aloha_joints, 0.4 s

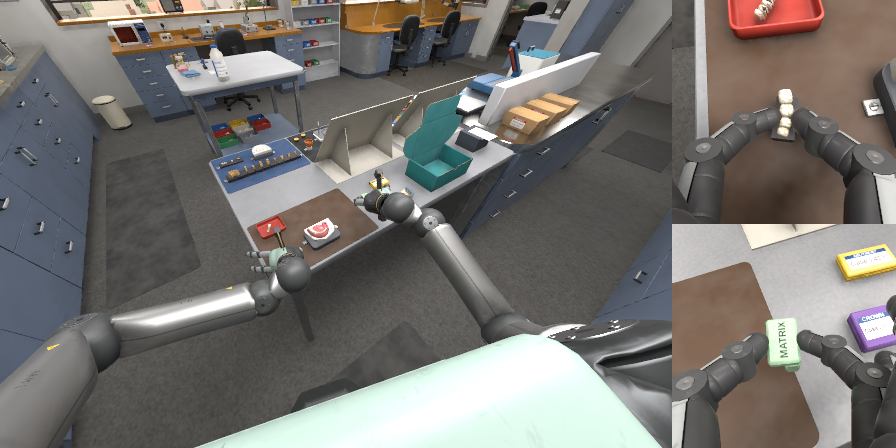R joints 10 29 -8 113 -28 -60 140, 662 -282 974, 82 -1 -57, 0 -100 3, 18, tips 0 -20 145, 23 78 145, 0 16 146, -23 78 145. L joints 52 24 -94 110 28 -92 157, 562 30 908, 76 12 -64, 11 -99 -5, 6, tips 0 14 145, 23 -99 132, 0 -9 146, -23 -99 132. Torso joints 771. Base. Camera 130 -22 1499, 63 -18 -75, -27 -96 0
[0.911, 0.427, -1.647, 1.920, 0.495, -1.613, 2.745, 0.05, 0.000, 0.014, 0.145, 0.023, -0.099, 0.132, 0.000, -0.009, 0.146, -0.023, -0.099, 0.132, 0.182, 0.515, -0.138, 1.973, -0.485, -1.043, 2.444, 0.14, 0.000, -0.020, 0.145, 0.023, 0.078, 0.145, 0.000, 0.016, 0.146, -0.023, 0.078, 0.145, 0.771, 0.000, 0.000, 0.000]

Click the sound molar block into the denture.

[0.912, 0.430, -1.630, 1.935, 0.493, -1.627, 2.731, 0.00, 0.000, 0.005, 0.142, 0.023, -0.089, 0.139, 0.000, 0.003, 0.141, -0.023, -0.089, 0.139, 0.182, 0.515, -0.137, 1.973, -0.486, -1.043, 2.445, 0.02, 0.000, -0.009, 0.141, 0.023, 0.078, 0.146, 0.000, 0.000, 0.140, -0.023, 0.078, 0.145, 0.771, 0.000, 0.000, 0.000]
